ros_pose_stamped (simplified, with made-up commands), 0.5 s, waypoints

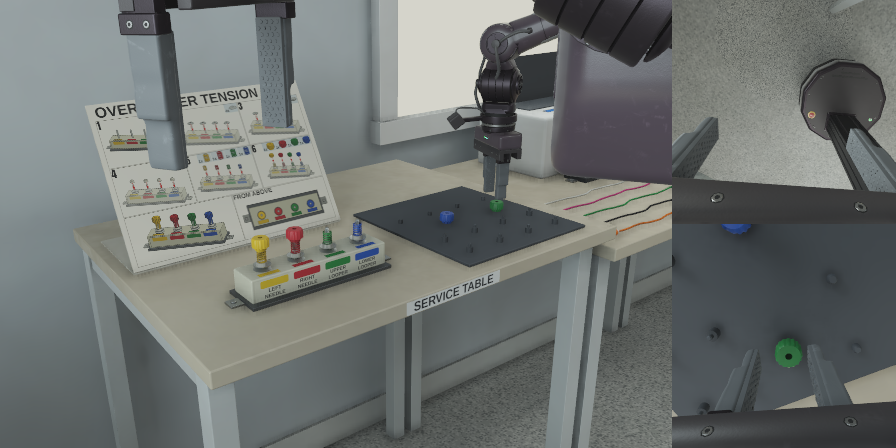R 322 -548 903, 0 0 -100, 65 -76 0, 39. L 285 391 1221, 0 0 -100, 0 -100 0, 110. Base. Camera 37 742 1308, 42 -84 -34, -90 -43 -3
right_pose: {position: {x: 0.3223, y: -0.5475, z: 0.9027}, orientation: {x: -0.939, y: -0.344, z: 0.000, w: 0.002}}
right_gripper: {position: 0.0394}
left_pose: {position: {x: 0.2854, y: 0.3915, z: 1.2213}, orientation: {x: 1.000, y: 0.000, z: -0.001, w: 0.000}}
left_gripper: {position: 0.1100}
base: {forward: 0.0000, left: 0.0000, turn_left: 0.000}

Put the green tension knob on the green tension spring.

right_pose: {position: {x: 0.3186, y: -0.5572, z: 0.8926}, orientation: {x: -0.933, y: -0.360, z: 0.001, w: -0.002}}
left_pose: {position: {x: 0.2855, y: 0.3919, z: 1.2211}, orientation: {x: 1.000, y: 0.000, z: 0.000, w: 0.001}}
base: {forward: 0.0001, left: 0.0000, turn_left: 0.000}
